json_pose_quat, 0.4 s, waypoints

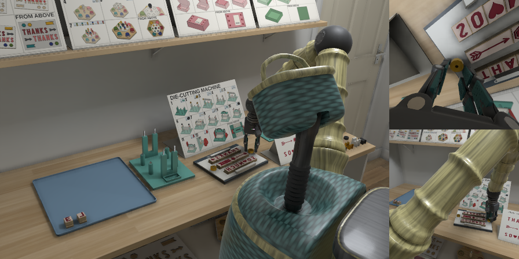R 581 -690 51, 8 -15 -99, 84 54 -1, 32. Camera -225 672 914, 58 -68 -45, -75 -66 3
{"arm": {"position": [0.581, -0.690, 0.051], "rotation": [0.072, 0.476, 0.875, -0.045], "gripper": 0.032}}

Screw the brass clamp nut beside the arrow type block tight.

{"arm": {"position": [0.575, -0.692, 0.051], "rotation": [0.061, 0.646, 0.759, -0.057], "gripper": 0.022}}
